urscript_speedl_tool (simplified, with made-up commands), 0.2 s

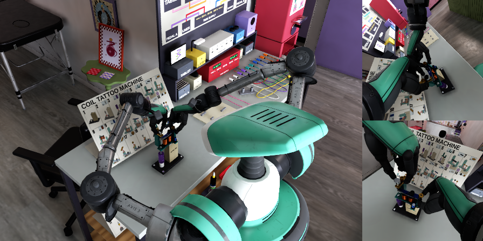R -29 890 992, -30 90 -31, -77 -4 64, 3, tips 15 35 124, 16 60 125, 6 45 63, -10 43 56, -22 42 51. L -86 843 942, 1 100 0, -64 0 -77, 11, tips 15 -28 124, 15 -65 126, 7 -44 74, -10 -40 66, -21 -39 59. Base. Camera 1950, 0 65 76, 100 0 0

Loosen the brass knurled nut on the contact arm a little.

right: speedl(in_tool([0.000, 0.000, 0.000, 0.00, 0.00, 0.00]), a=5)
right: rq_move(255)
right: set_thumb([0.000, 0.000, 0.000])
right: set_index([0.000, 0.000, 0.000])
right: set_middle([0.000, 0.000, 0.000])
right: set_ring([0.000, 0.000, 0.000])
right: set_little([0.000, 0.000, 0.000])
left: speedl(in_tool([-0.006, 0.001, 0.001, 0.00, 0.01, 0.09]), a=5)
left: rq_move(225)
left: set_thumb([0.000, 0.000, 0.000])
left: set_index([0.000, 0.000, 0.000])
left: set_middle([0.000, 0.000, 0.000])
left: set_ring([0.000, 0.000, 0.000])
left: set_little([0.000, 0.000, 0.000])
set_base([0.000, 0.000, 0.00])
